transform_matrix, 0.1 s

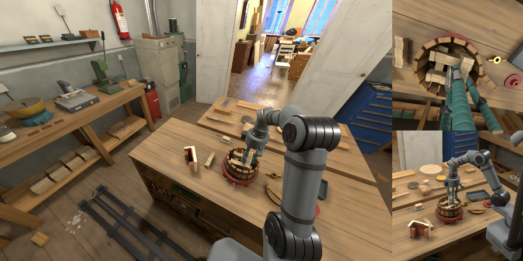R 555 170 147, 1 0 -100, 87 -49 1, 38. Base. Camera 14 209 761, 66 36 -66, 48 -88 0
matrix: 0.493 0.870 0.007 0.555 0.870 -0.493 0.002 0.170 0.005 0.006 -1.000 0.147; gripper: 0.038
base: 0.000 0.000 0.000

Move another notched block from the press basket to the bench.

matrix: 0.492 0.870 0.008 0.555 0.870 -0.493 0.002 0.170 0.006 0.006 -1.000 0.154; gripper: 0.029
